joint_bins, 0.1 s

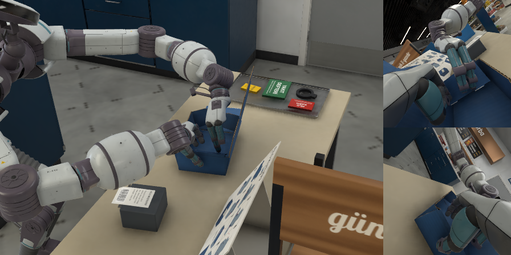R joints 118 47 -83 93 124 -49 -83, 816 -77 68, 37 31 -87, -28 94 22, 69, tips 23 11 153, 30 99 155, 6 102 154. L joints 117 31 -80 78 118 -45 -56, 885 -50 70, 20 -33 -92, -7 93 -35, 0, tips 30 -55 100, 27 -55 152, 8 -55 93. Torso joints 278. Base. Camera 1119 -1366 1084, -20 80 -57, 98 21 -4

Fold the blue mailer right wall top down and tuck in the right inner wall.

128 128 128 128 128 128 128 115 128 130 128 128 126 128 128 126 128 128 128 128 128 128 128 128 0 128 128 128 128 127 129 128 128 128 128 128 128 128
